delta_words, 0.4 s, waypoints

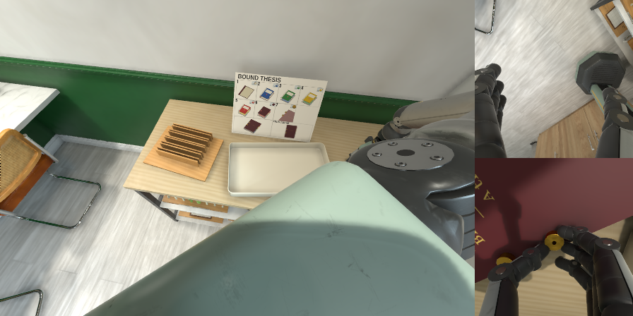R 557 723 414, 0 100 1, -100 0 -6, 13, tips 0 -15 144, 23 14 146, 0 16 146, -23 7 144. L -669 420 -87, 0 100 0, 85 0 52, 126, tips 0 76 145, 23 -74 147, 0 -74 147, -23 -74 147. Base. Head -32 58. Camera 1553, 0 85 52, 100 0 0

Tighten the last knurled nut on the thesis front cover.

R right 6 up 1 near 5 cw 50 close 13t500512495i500492497m500491497r500500499 L left 1 tipaway 0 B500500500 E501500
